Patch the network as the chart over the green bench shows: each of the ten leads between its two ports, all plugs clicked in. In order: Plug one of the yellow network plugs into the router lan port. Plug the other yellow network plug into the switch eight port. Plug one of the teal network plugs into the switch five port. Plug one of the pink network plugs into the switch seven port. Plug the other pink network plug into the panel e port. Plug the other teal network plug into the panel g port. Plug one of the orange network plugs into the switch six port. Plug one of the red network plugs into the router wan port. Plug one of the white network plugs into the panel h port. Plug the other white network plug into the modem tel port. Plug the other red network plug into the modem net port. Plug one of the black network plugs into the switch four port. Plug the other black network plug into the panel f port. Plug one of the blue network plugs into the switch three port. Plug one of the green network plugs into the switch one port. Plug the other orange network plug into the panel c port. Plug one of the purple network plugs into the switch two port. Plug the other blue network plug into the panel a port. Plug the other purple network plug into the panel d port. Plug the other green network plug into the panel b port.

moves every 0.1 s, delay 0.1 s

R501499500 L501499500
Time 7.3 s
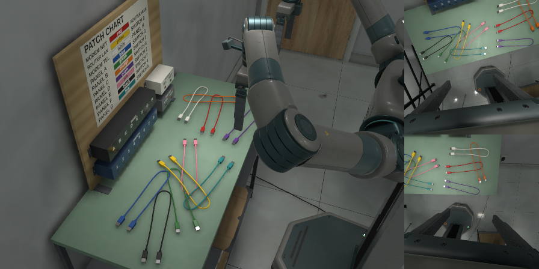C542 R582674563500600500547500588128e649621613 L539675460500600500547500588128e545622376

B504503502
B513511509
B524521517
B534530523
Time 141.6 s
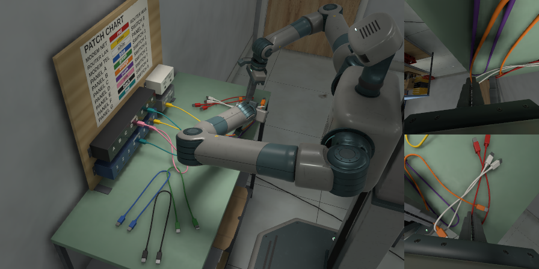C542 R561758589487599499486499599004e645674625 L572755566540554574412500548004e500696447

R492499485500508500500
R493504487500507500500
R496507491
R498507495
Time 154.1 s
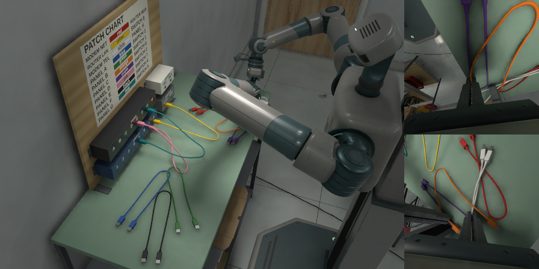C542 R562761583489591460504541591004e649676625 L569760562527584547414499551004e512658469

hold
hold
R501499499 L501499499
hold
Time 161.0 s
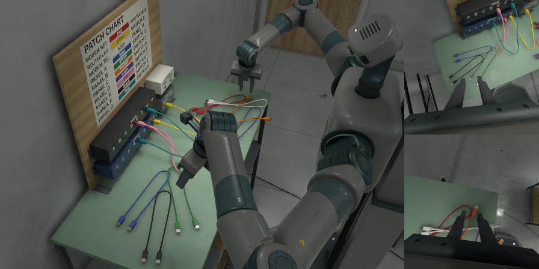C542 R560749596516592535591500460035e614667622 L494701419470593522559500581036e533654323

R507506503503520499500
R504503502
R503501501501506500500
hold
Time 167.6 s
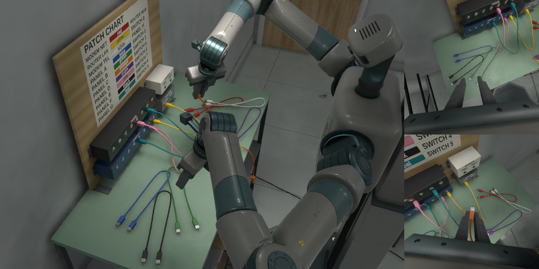C542 R501706525481591537588500547014e559630571 L494701419470593522558499581036e533654323

R457511475500464501500e485524496
R449521476500459501500e484534501
R446525477500458501500
R445525479500462501500
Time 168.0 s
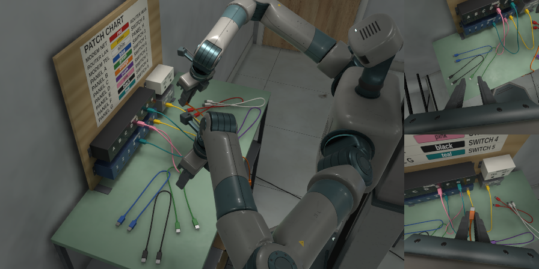C542 R486711517468591526561499579014e554638570 L494701419470593522558499581036e533654323

R446524483500469501500
R449522492500479501500
R453521500499488502500
R462524506
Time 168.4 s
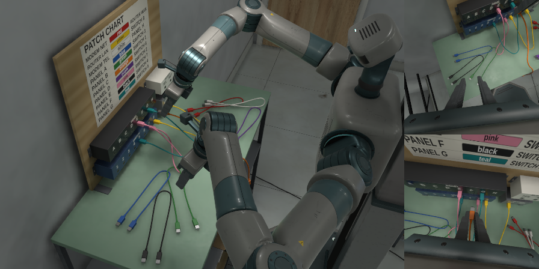C542 R469719513462591516537499593014e549647568 L494701419470593522558499581036e533654323

R473529508
R484537507500499501500
R493542504
R498546502
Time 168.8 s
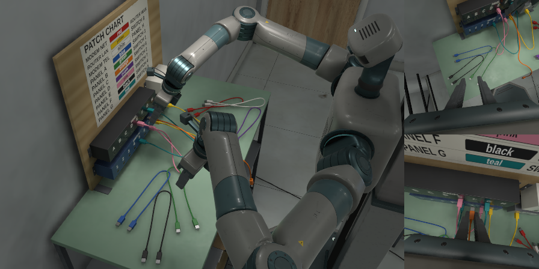C542 R462730515461591515535500594014e546655567 L494701419470593522559499581036e533654323

R500547501
R499543501
R498536502
R498526502
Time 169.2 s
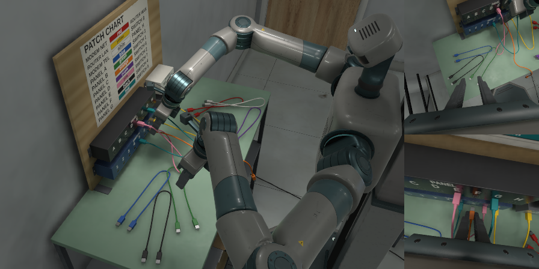C542 R461744516461591515535500594014e545664566 L494701419470593522559499581036e533654323

R498515502
R499507501
hold
R501501501
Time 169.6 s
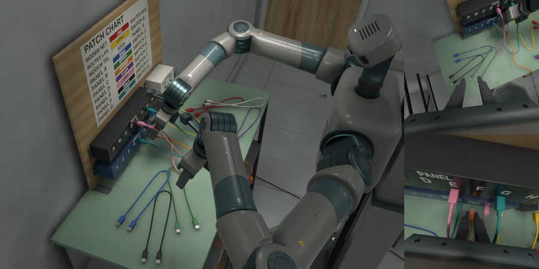C542 R460748516460591515535500594014e544667566 L494701419470593522559499581036e533654323

hold
hold
hold
hold
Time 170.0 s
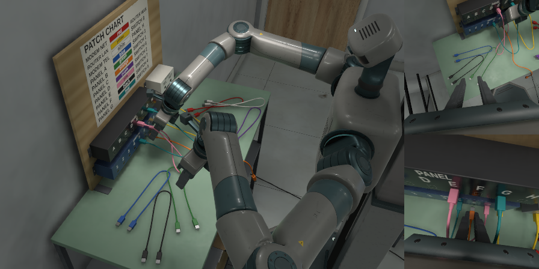C542 R460749516460591515535500594014e544667566 L494701419470593522559499581036e533654323

hold
R502498501
hold
hold
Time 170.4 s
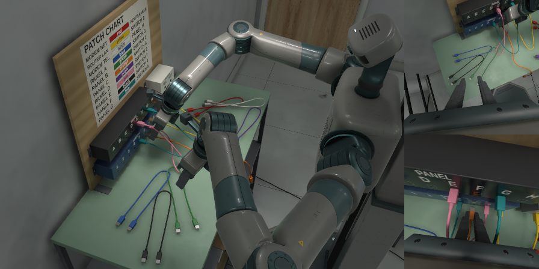C542 R460749516460591515535500594014e544667566 L494701419470593522559499581036e533654323

hold
hold
hold
hold
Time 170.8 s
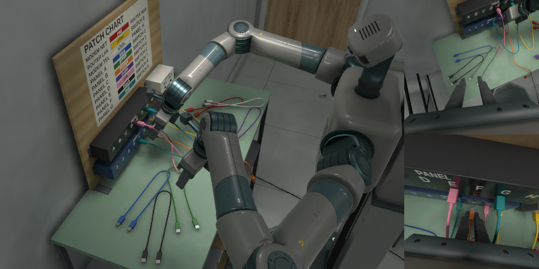C542 R460748516460591515535500594014e544667566 L494701419470593522559499581036e533654323

hold
hold
hold
R499498501
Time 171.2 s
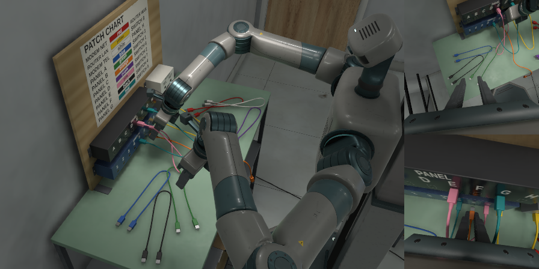C542 R460748516460591515535500594014e544667566 L494701419470593522559499581036e533654323

R497498502
R494498503
R493499503
R493499503
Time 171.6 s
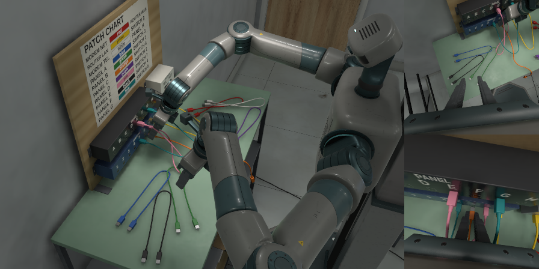C542 R458748517461591515535500594014e544667566 L494701419470593522559499581036e533654323

R495499503
R497498502
hold
hold
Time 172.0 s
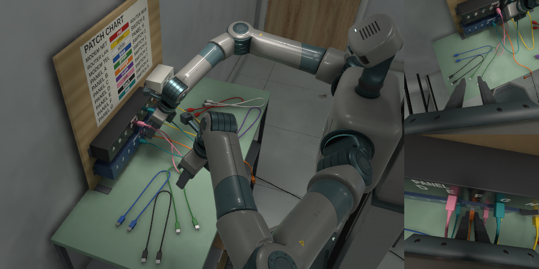C542 R457748517461591515535500594014e544667565 L494701419470593522559499581036e533654323

hold
hold
R498499502
R496499502
R493499503
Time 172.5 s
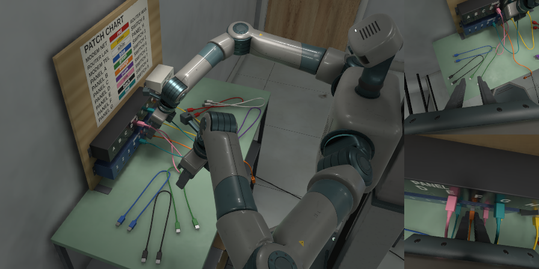C542 R457748517461591515535500594014e543667565 L494701419470593522559499581036e533654323

R490499504
R490499504
R489499505
R489499505
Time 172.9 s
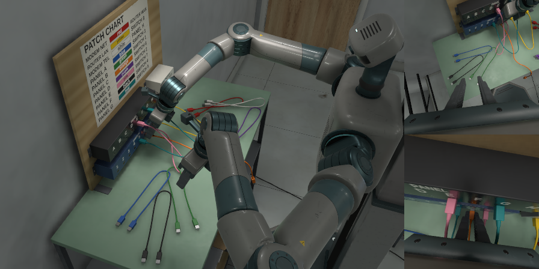C542 R456748518463592514535500594014e543668564 L494701419470593522559499581036e533654323

hold
hold
hold
R495499503
R499499501
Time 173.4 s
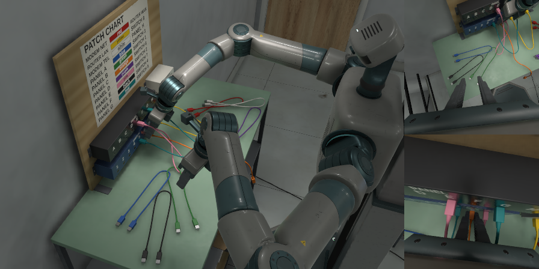C542 R456748518463592514535500594014e543668564 L494701419470593522559499581036e533654323

R500499501
R500499501501500502510
R500499500500500501509
R500499500500500501500
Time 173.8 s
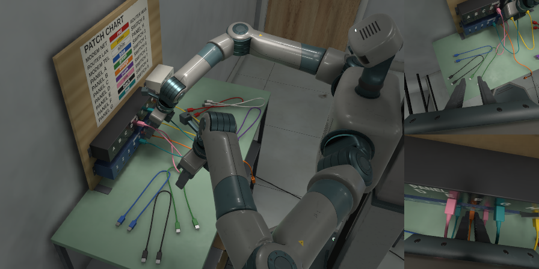C542 R456748518461591515535500594024e543668564 L494702419471593522558499581036e533654323

hold
R503497500
R505493500
R506488499
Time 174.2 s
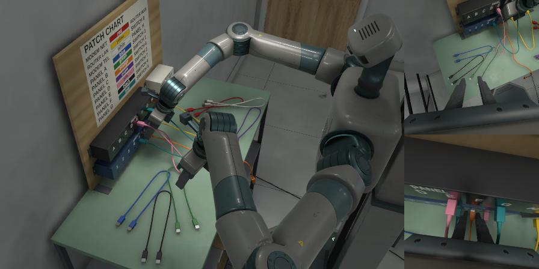C542 R456748518461591515535500594023e543667565 L494701419470593522558499581036e533654323

R508484499
R508484498
R506488499
hold
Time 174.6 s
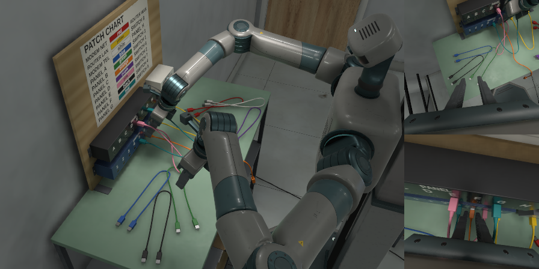C542 R458744517460591515535500594023e544664566 L494701419470593522559499581036e533654323

R503497500
hold
hold
hold
R503494500
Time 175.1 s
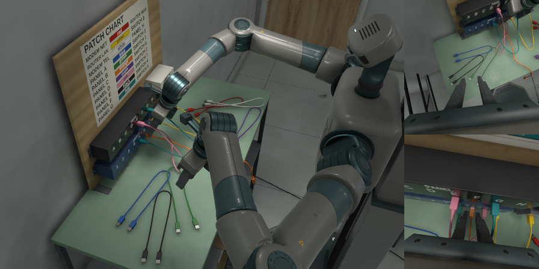C542 R458743517461591515535500594023e544664566 L494701419470593522559499581036e533654323

R506488499
R511476497
R516465495
R520455494e507470503
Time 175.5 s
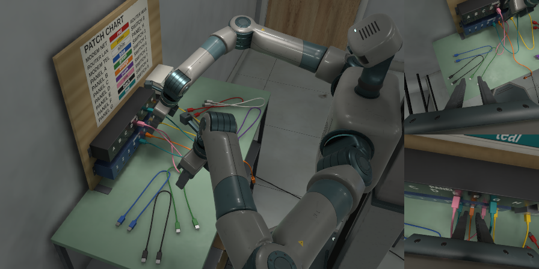C542 R461737516460591515535500594023e545660567 L494701419471593522559499581036e533654323

R522451493e509466503
R520457494e508471502
R515469496500500499503
R506489499
